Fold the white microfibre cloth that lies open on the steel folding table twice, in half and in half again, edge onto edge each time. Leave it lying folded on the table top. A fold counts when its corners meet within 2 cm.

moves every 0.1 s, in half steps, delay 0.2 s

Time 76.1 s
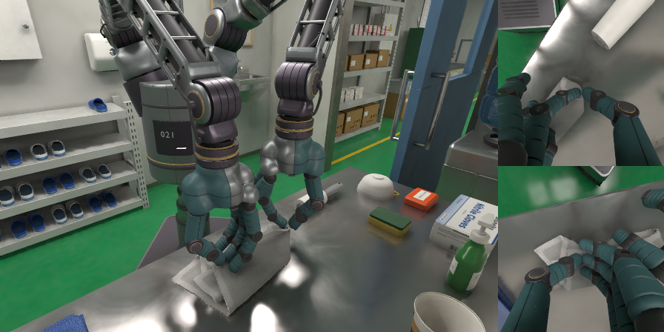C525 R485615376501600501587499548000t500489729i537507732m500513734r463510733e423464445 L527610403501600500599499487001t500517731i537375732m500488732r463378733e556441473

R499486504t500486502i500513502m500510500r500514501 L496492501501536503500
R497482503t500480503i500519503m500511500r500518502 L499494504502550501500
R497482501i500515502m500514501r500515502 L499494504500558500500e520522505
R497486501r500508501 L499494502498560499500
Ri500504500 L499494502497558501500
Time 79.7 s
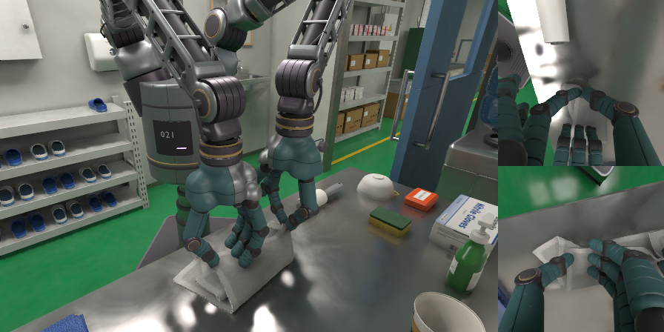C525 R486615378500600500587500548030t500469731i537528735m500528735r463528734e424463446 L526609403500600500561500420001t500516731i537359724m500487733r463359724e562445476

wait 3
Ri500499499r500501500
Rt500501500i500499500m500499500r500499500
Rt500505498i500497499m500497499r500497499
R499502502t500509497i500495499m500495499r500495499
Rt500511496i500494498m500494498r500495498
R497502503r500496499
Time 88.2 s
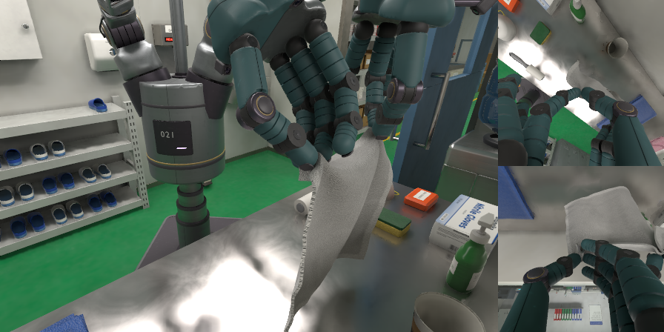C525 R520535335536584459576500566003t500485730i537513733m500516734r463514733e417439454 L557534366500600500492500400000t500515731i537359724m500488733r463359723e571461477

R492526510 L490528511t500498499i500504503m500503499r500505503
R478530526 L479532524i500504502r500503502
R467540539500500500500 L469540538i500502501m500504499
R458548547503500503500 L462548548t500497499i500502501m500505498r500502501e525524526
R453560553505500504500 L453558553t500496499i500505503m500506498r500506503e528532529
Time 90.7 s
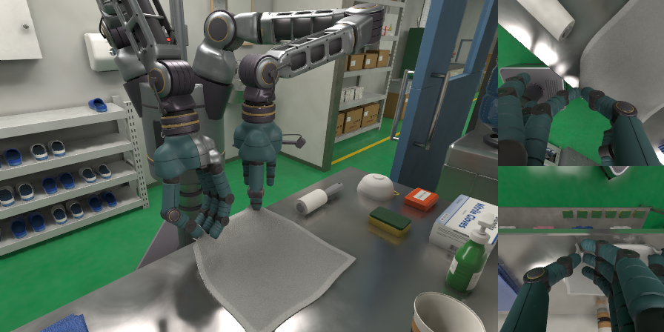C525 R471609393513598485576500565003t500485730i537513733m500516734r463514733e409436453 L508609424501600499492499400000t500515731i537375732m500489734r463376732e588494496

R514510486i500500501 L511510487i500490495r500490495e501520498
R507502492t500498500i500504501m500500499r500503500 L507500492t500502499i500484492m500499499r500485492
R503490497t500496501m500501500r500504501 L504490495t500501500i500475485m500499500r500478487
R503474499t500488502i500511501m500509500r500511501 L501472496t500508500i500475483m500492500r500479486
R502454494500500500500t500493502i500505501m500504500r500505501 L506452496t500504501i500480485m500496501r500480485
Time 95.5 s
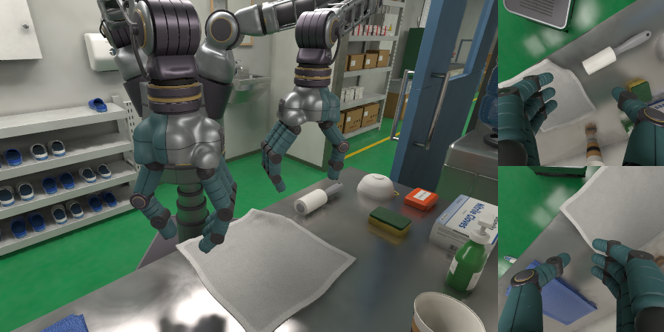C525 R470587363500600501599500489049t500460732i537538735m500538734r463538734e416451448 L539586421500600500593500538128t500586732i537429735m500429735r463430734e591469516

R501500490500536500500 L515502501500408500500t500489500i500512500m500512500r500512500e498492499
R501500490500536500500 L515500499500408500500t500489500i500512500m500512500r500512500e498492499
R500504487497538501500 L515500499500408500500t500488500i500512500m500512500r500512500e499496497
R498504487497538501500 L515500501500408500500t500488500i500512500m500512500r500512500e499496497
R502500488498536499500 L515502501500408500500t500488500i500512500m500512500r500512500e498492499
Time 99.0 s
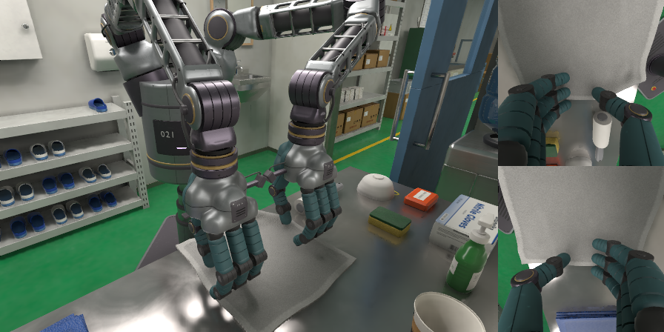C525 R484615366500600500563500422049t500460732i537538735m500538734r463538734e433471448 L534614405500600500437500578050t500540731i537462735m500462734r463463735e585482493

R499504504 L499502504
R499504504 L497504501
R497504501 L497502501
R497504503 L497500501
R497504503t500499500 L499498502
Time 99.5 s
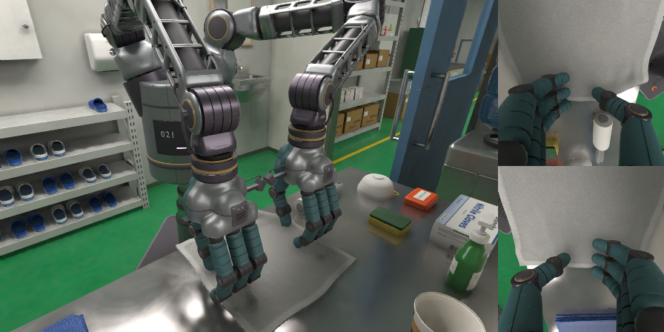C525 R485617366500600500563500422049t500460732i537537734m500538734r463538734e433472448 L534616405500600500437500578050t500540731i537462735m500462734r463463735e585483492

hold
Ri500501500
hold
L497498501
L497500501
Rm500501501 L497502501
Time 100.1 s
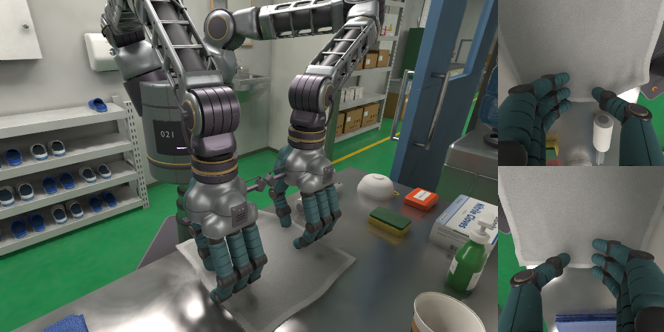C525 R485617366500600500563500422049t500460732i537537734m500537734r463538734e433472448 L534616405500600500437500578050t500540731i537462735m500462734r463463735e585483492

R497504503i500501501 L497502501r500499500
L499502502
Rr500500501
Li500499500
Rt500499500 Lt500500501
Rr500501500 Lm500499501r500498500
Rt500504500i500495500m500495500r500496500 Lt500496500i500504500m500504500r500504500
Rt500504499i500497499m500497499r500497499 Lt500495500
Rt500509498i500495499m500495499r500494499 L497504503t500496499i500501500m500501500r500501500
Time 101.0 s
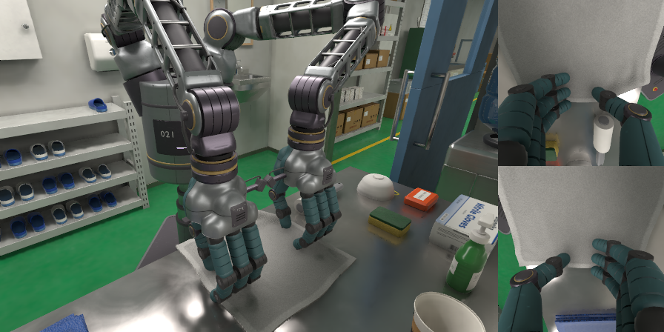C525 R485617366501600500563500422049t500460732i537537735m500537735r463537735e433472448 L534617405500600500437500578049t500540732i537463734m500463734r463463734e585484492

Rt500513496i500493498m500494498r500493498 Lt500491497i500503499m500503499r500503499
L499502504t500487496i500506499m500506499r500506499
R497504503t500509498i500495499m500495499r500495499 Lt500488497r500506499
Rt500504500i500497500m500497500r500497500 Li500505499m500505499r500505499
R496504505t500500501 Li500503500m500503500r500503500
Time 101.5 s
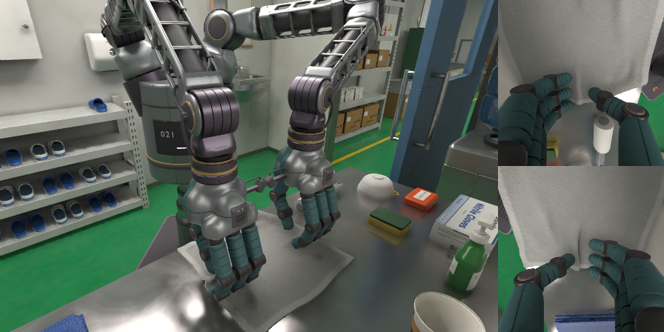C525 R485617366501600500563499422028t500473728i537529733m500529732r463529733e433472448 L534617404500600500437500578029t500527729i537470733m500470733r463470733e585484492

Rt500497502i500500501m500500501r500500501 L497502503t500501501r500501500
Rt500496502 Lt500503502i500500501m500500501r500500501
Rt500496502i500501501r500501501 Lt500504502r500499501
R496506505t500496502m500501501r500501501 Lt500504502
Rt500499501i500499501m500499501r500499501 L499504504t500500501i500501501m500501501r500501501
Rt500504499i500497500m500497500r500497500 Lt500495499i500503500m500503500r500503500
Rt500508498i500495499m500495499r500495499 Lt500492498i500504500m500504500r500504500
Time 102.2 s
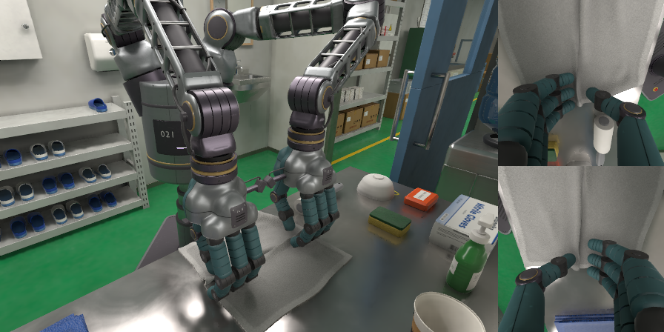C525 R485617366501600500563499422027t500473730i537527733m500528733r463527733e433472448 L534617404500600500437501578026t500527730i537473733m500473733r463473733e585484492

R496506505 L497502503
Rt500506498i500496499m500496499r500496499 L497502503t500493498i500504499m500504499r500504499
Rt500504499i500497500m500497500r500497500 Lt500494498i500504499m500504499r500504499
Ri500497500r500497500 Lt500495499
Rt500503500m500498500 L499502504i500503500m500503500r500503500
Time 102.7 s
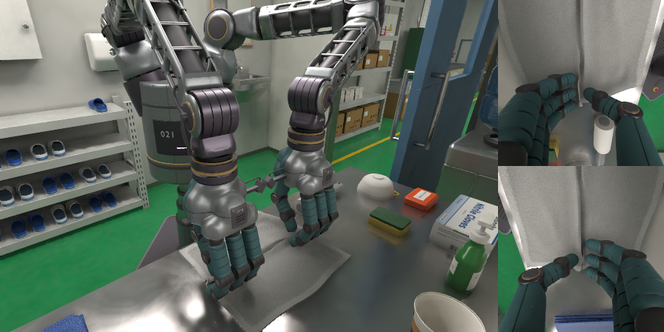C525 R485618366501600500563499422014t500480728i537522732m500522732r463522732e433472448 L534617404500600500437501578013t500519728i537477733m500478733r463478733e585484492

Rt500503500i500498500m500498500r500498500 L499502504
Ri500498500r500498500 Lt500498500i500502500m500503500r500502500
R496504505t500502500i500498500m500498501r500498500 Lt500497500i500502500r500502500
R498506506t500502500m500498501r500498501 Li500502500
Rt500502500i500498501m500498501 L499504504i500502500m500502500r500502500
Rt500503499i500498500m500498500r500498500 Lt500497499i500502500m500503500
R496506505i500498500m500498500r500498500 Lr500502500
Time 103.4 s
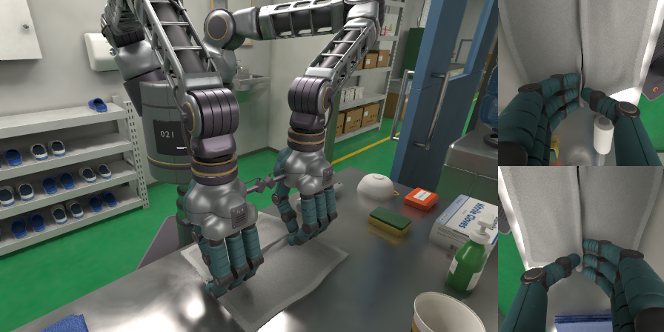C525 R485618366501600499563499422005t500484728i537517732m500518732r463516732e433473448 L534618404500600500437500578004t500514728i537483732m500482732r463483732e585484492

Rt500503500i500498500m500497500r500498500 Li500502500
Lm500503500
R495498507t500502501i500500501m500498501 L499496504t500499500i500500501m500502500r500500501
R495484507i500500501r500500501 L497482503t500500501
R499466504t500501500 L497464501m500501500r500499501
R502444501t500501500i500499500r500499501 L496442499t500500501e499478504
R505418491496500499500m500497499 L501418490495500496500m500502500e497464508
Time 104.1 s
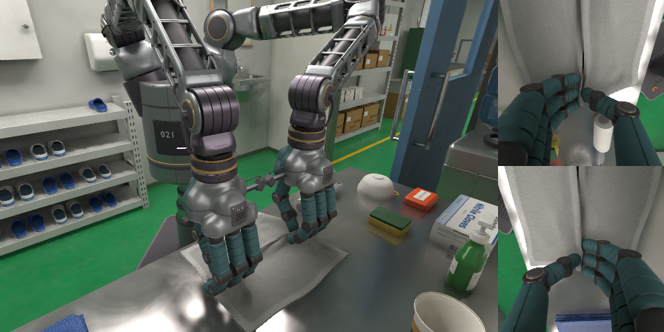C525 R485615366501600500563500422003t500485729i537515733m500517734r463515733e433470448 L534614404500600500437500578003t500514728i537484733m500482733r463484733e585481492

R510394478490500492500i500499500 L508396477488500492500e492440510
R520382462483500488500 L519386460484500486500e485422507
R527384448478500484500 L528388446479500482500r500501500e480430501
R536402434475500480500t500501500m500498500 L536402430478500479500e482446498
R543420422473502480500 L543420420476500479500e481464487
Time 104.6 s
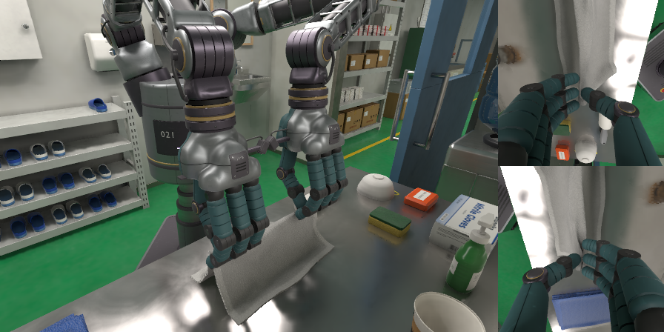C525 R488591359508599490563487423003t500485729i537515733m500516734r463514733e429455451 L537591397507599489438513577003t500515729i537484733m500483733r463484733e584467496

R535448438480500484500 L534446434481500483500
R517474470i500499500m500497499r500499500 L517474470491500490500
R503492497
R498496506496502499500
hold
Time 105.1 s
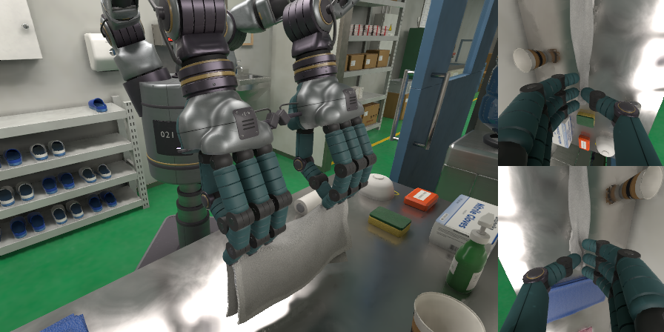C525 R497577344520595476560468426003t500485729i537514733m500516734r463513733e425448452 L545576382519595474441532574003t500514729i537484733m500483733r463485733e580456496

hold
hold
R499498502
R501498503 L499498502
hold
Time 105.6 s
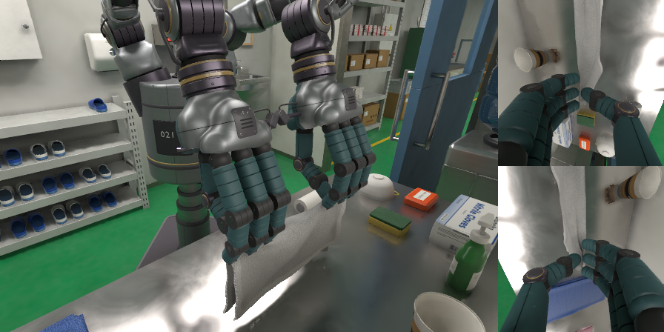C525 R497577344521594475559467426003t500485729i537514733m500516734r463513733e425447453 L545576382520594474441533574003t500514729i537484733m500483733r463485733e580456497

hold
R497496503497500501500
hold
R499496504
hold
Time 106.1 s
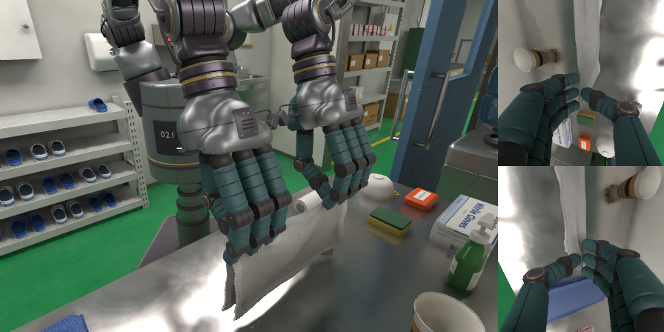C525 R497577344521594474559467427002t500485729i537514733m500516734r463513733e425447453 L546576382520594473441533574003t500514729i537484733m500483733r463485733e580456497

hold
hold
hold
hold
hold
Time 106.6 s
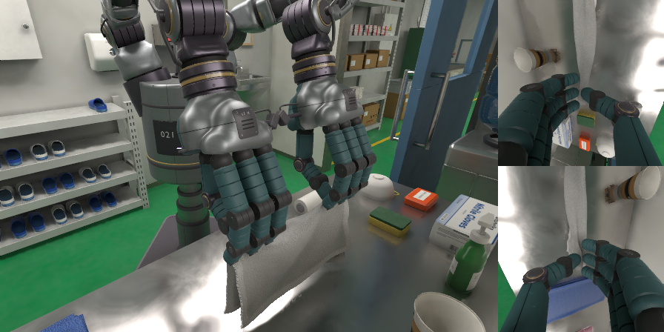C525 R497577344521594474559467427002t500485729i537514733m500516734r463513733e425447453 L546576382520594473441533574003t500514729i537484733m500483733r463485733e580456497

hold
hold
hold
hold
hold
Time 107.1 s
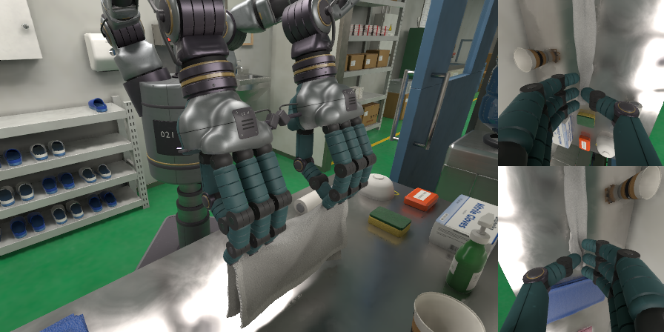C525 R497577344521594474559467427002t500485729i537514733m500516734r463513733e425447453 L546576382520594473441533574003t500514729i537484733m500483733r463485733e580456497

hold
hold
hold
hold
hold
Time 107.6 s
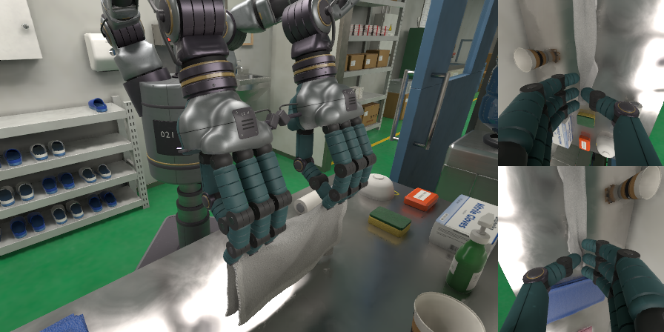C525 R497577344521594474559467427002t500485729i537514733m500516734r463513733e425447453 L546576382520594473441533574003t500514729i537484733m500483733r463485733e580456497

hold
hold
hold
hold
hold
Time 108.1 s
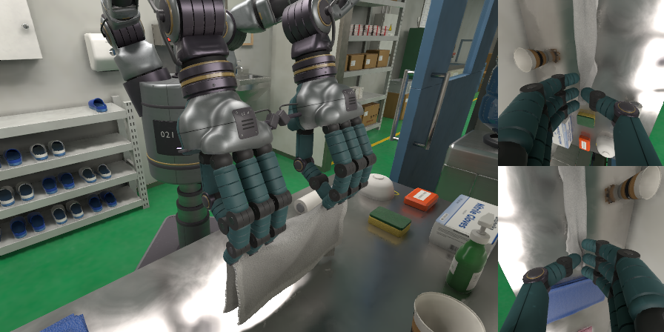C525 R497577344521594474559467427002t500485729i537514733m500516734r463513733e425447453 L546576382520594473441533574003t500514729i537484733m500483733r463485733e580456497

hold
hold
hold
hold
hold
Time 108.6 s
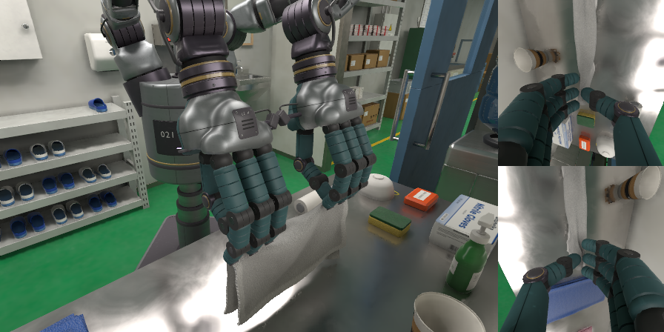C525 R497577344521594474559467427002t500485729i537514733m500516734r463513733e425447453 L546576382520594473441533574003t500514729i537484733m500483733r463485733e580456497

hold
hold
hold
hold
hold
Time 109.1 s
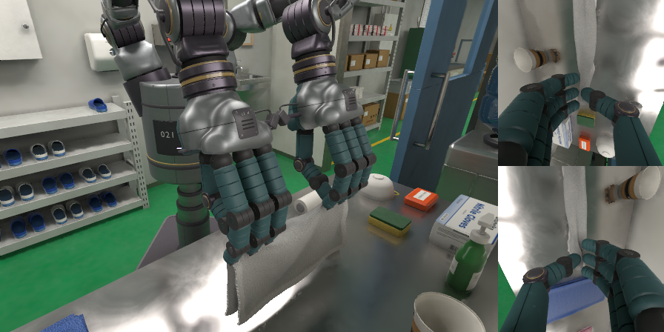C525 R497577344521594474559467427003t500485729i537514733m500516734r463513733e425447453 L546576382520594473441533574003t500514729i537484733m500483733r463485733e580456497

hold
R518492466491500495500 L520492467494500494500
R537488432484500490500 L542490436488500487500e494522470
R537498432 L540498436
R524510456494502498500 L528506457497498497500
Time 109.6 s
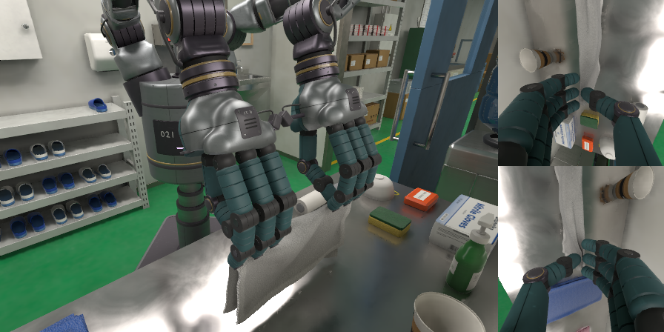C525 R502575337524592470558461429002t500485729i537513733m500516734r463513733e426452451 L550576375524592469443539572003t500514729i537484733m500483733r463485733e580458494

R502516488 L506512489
R481518519 L483518519
R464522542 L466522543495500496500
R455526556 L456526557e508512507
R449526567498500499500 L451528565e508512507
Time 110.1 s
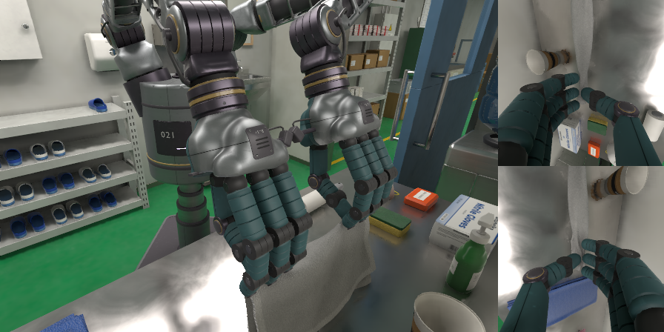C525 R503581333525591468557460429002t500485729i537513733m500516734r463513733e428459449 L552580372525592468442540571003t500514729i537484733m500483733r463485733e579461491

R445526572 L445528570e507514505
R439528576 L442526575e506512502
R436532577 L438530578e503516497
R439538576 L439538576503500499500e505524491
R441548575504498501500 L441548575
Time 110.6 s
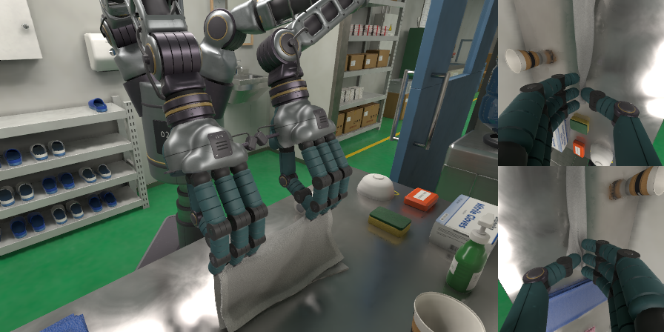C525 R487590354526590465557457430002t500485729i537513733m500516734r463513733e418438455 L536590392526590466443543570003t500514729i537484733m500483733r463485733e582462495

R445558570 L445556570
R447564564504500501500 L447562564
R454564558 L456562559e506566479
R460558554 L460556554
R464544547 L464544549
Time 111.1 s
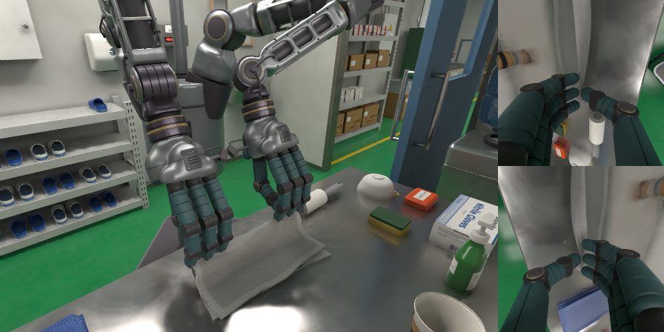C525 R474605370527590466557456430002t500485729i537513733m500516734r463513733e414436455 L523604409527590466443543570003t500514729i537484733m500483733r463485733e582471491

R469530538502500501500 L469530538m500501500
R481510523t500497501i500503501m500501500r500503501 L481512523500500500500t500504501i500498501m500499500r500497501
Rt500490502i500509501m500507500r500510501 L492498510t500510502i500493501m500494501r500492501
R499492502t500486502i500513501m500511500r500514501 L499492504t500515503i500489502m500490501r500488502
Rt500487502i500511501m500510501
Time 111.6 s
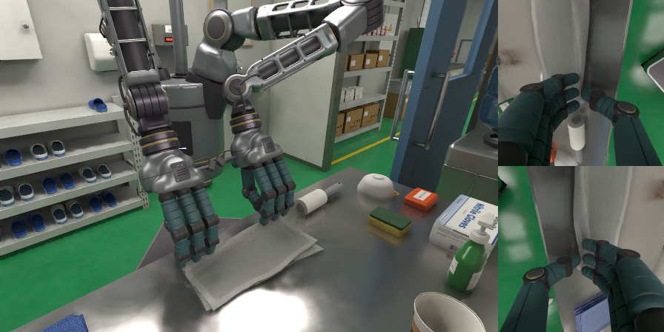C525 R466614379527590466557457430006t500483730i537516733m500517734r463516734e412438453 L515613418527590465444544570007t500517730i537482733m500482734r463482733e582484487

hold
hold
Rm500501500r500501500 Li500499500r500499500
hold
R499494502
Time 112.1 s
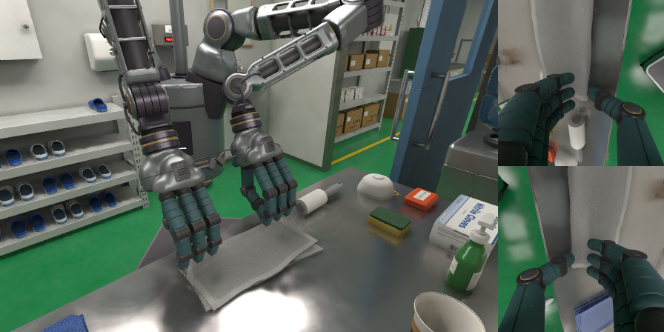C525 R466614379526591467557458430028t500470732i537527734m500527735r463527734e413438453 L516613418526590466443543570028t500529732i537473735m500473734r463473735e583483487

hold
L497494501
hold
hold
hold
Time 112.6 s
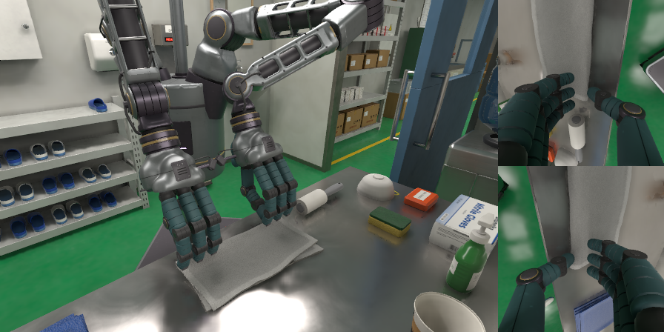C525 R466613379526591467557458430029t500470732i537527734m500527735r463527734e413437454 L515613418526590466443543570028t500529732i537473735m500473734r463473735e582483487

R487476493t500495500i500506500m500505500r500506500 L510478512t500506500i500495500m500495500r500495500
R476452485t500489500i500512500m500511500r500511500 L522454521t500511500i500489500m500489500r500489500
R469424487502494501500t500484500i500516500m500516500r500516500 L529424515501494503500t500516500i500484500m500484500r500484500e507428545
R471408498503486503500t500483500i500517500m500517500r500516500 L530408498504486501500t500517500i500483500m500483500r500483500e500416536
R476408513504472506500 L533410461509472503500e484432503
R487420531507458511500i500506500 L534422427513456507500e473460469
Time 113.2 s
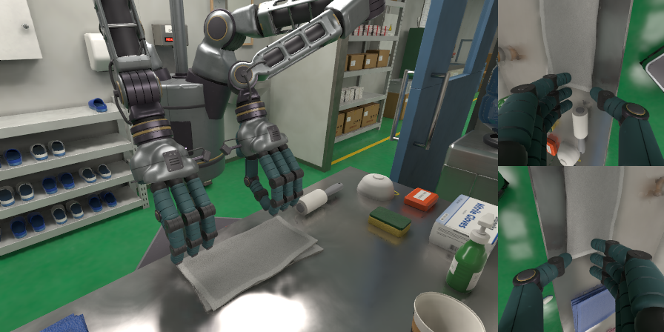C525 R462602377526591468559458431052t500459732i537539734m500539735r463539734e402428457 L521601420527591467441542569052t500541732i537461735m500461735r463461735e584468496

R496438541508450513500 L527438408514446509500e466492441
R510452548507446515500r500501500 L517450404512444508500e464512428
R523466549505446515500 L505464408509444510500e461526420
R534476548505446515500 L495476413507444509500e459538418
R541488545503446516500 L488486419505446510500e461544425
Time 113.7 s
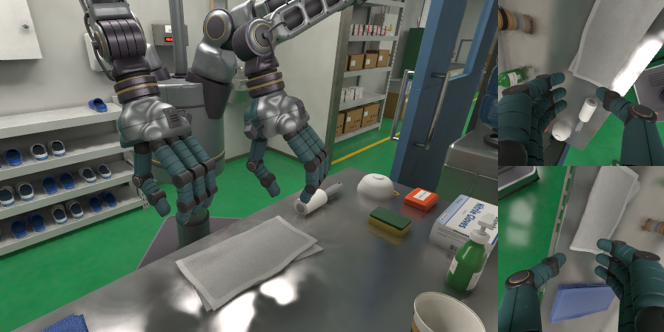C525 R461585387526595483587469462071t500449732i537548734m500548735r463548734e387421460 L528584400527596491413528540070t500551732i537452735m500452735r463452735e576465483

R549494536500446517500 L483492424503446510500e462542433
R556498533498448516500 L477496432500446511500e465542443
R561498526497448514500 L472498441498448512500e470538453
R561496520493448513500 L471498451496448511500e478534467
R562496511492448512500 L469496457494446511500e485528478
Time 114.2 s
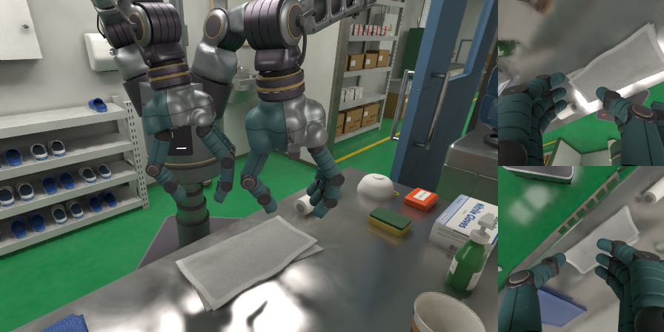C525 R472583397517598494598483506071t500449732i537548734m500548735r463548734e394424458 L524582382515598509401516495070t500551732i537452735m500452735r463452735e567474468

R560496504492450512500 L469496468493450513500e494526487
R554496498490456509500 L473496475493454513500e503520499
R542496496492466506500 L479498486492464510500e509516505
R527498497492476504500 L485496495494476506500
R511496500 L492494499497488503500
